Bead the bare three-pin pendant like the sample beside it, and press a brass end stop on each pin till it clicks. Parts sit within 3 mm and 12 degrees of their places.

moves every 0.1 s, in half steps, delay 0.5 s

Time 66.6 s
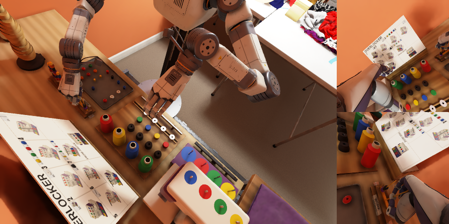C557 R442681363500600499497499400006t518532606i518561608m506543567r490542560l478541555e439628469 L525619334500600500566500575096t515512623i521394624m504394625r487393622l472396602e618605352

Rt499498500m500500505l501498503
Rm500500505
R500498500m500500504r500500502l500499503
R500490500l500500502
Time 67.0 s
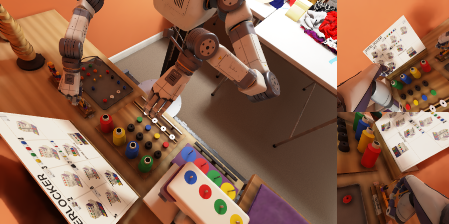C557 R442681363500600500497500400007t518531607i518563608m506543567r490542560l478541555e439628470 L525619334500600500566500575096t515512623i521394624m504394625r487393622l472396602e618605352

R500474500r500500502
R500446500500500500500r500500502
R498420500
R500398498r500499501
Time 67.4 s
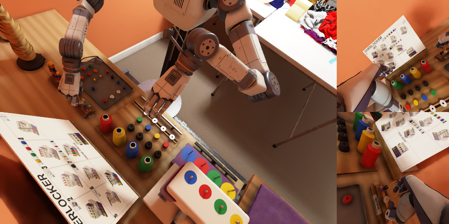C557 R442681363500600500497500400015t517526606i517568607m506543571r490542562l479539557e439628470 L525619334500600500566500575096t515512623i521394624m504394625r487393622l472396602e618605352

R504392503r500499501e473456494
R521408523
R542436546
R564482561
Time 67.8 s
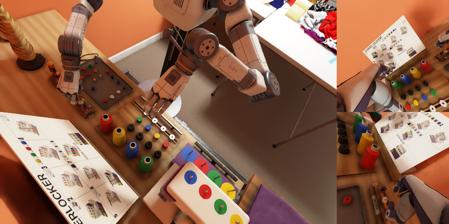C557 R442676363500600500497500400015t517526606i517568607m506543574r490542564l479539559e438626470 L525620334500600500566500575096t515512623i521394624m504394625r487393622l472396602e618605352

R574520565
R581552560
R582562552
R581566545
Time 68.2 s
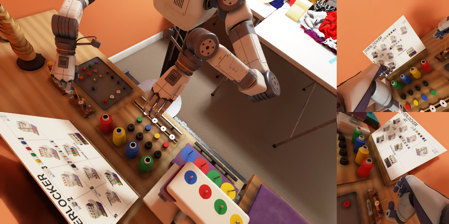C557 R444656365500600499497499400015t517526606i517568607m506543574r490541565l479539559e433619470 L525619334500600500566500575096t515512623i521394624m504394625r487393622l472396602e618604352

R582568548
R581570545
R575574545e530542528
R552580531e527536524
